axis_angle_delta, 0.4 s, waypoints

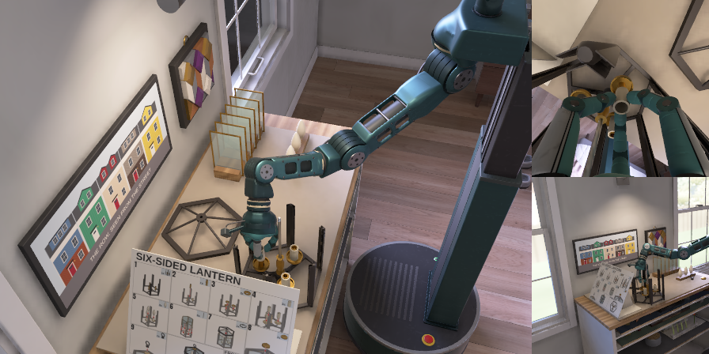R 475 460 958, 0 2 -100, 20 -98 -2, 19, tips 0 -16 152, 17 10 152, -16 9 152. Base. Camera 174 1265 2116, 23 -66 -71, -95 -30 -3

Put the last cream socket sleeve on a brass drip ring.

position: 0.0 -0.1 -2.7; rotation: -0.75 0.66 0.02 0.3; gripper: 0.4; thumb: 0.0 0.6 -0.2; index: -0.7 -0.5 -0.3; middle: 0.7 -0.5 -0.3
base: 0.0 0.0 0.0
